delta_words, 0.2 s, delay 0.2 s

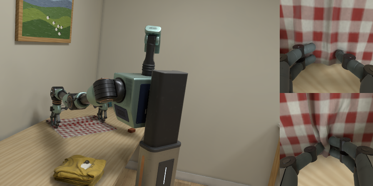R -215 630 1923, 0 100 0, -60 0 80, 8, tips 0 -13 144, 12 12 146, -12 12 146. L -503 629 1709, -1 100 1, 60 1 -80, 34, tips 0 25 145, 12 -27 146, -12 -27 146. Base. Camera 646, 2 19 98, 99 -12 0

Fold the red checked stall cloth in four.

R down 2 tipaway 0 open 3t500498501i500501501m500501501 L down 5 near 1 tipaway 0 close 34t500476492i500519495m500519495 B500500500
